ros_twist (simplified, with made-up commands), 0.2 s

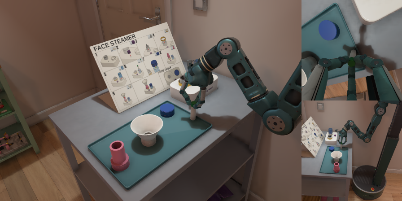R 407 166 83, 9 12 -99, -62 -77 -15, 14, tips 0 -16 152, 13 8 152, -13 8 152. Base. Camera -226 585 601, 78 -30 -55, -41 -91 -9

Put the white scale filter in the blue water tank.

twist: {linear: {x: 0.000, y: 0.000, z: 0.000}, angular: {x: 0.00, y: 0.00, z: 0.00}}
gripper: {position: 0.024}
thumb: {thumb_x: 0.000, thumb_y: 0.038, thumb_z: -0.035}
index: {index_x: -0.042, index_y: -0.024, index_z: -0.056}
middle: {middle_x: 0.042, middle_y: -0.024, middle_z: -0.056}
cmd_vel: {linear: {x: 0.000, y: 0.000}, angular: {z: 0.00}}
